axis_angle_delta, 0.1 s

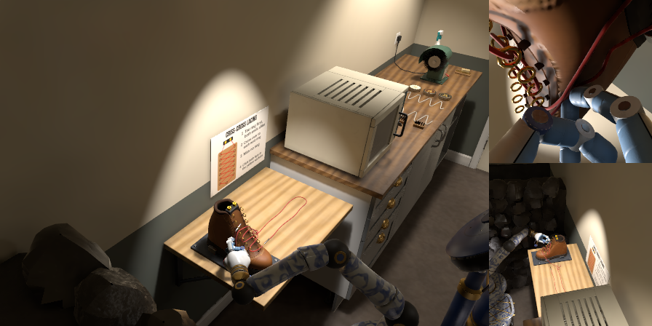R 675 94 927, 60 -80 -9, 80 60 0, 13, tips 0 27 99, 6 5 146, -8 4 147. Base. Camera 121 1125 2038, 38 -75 -54, -87 -48 5

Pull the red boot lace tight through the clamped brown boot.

position: 0.1 0.1 0.0; gripper: 1.3; thumb: 0.0 0.0 0.0; index: 0.1 0.0 0.0; middle: 0.1 0.0 0.0
base: 0.0 0.0 0.0
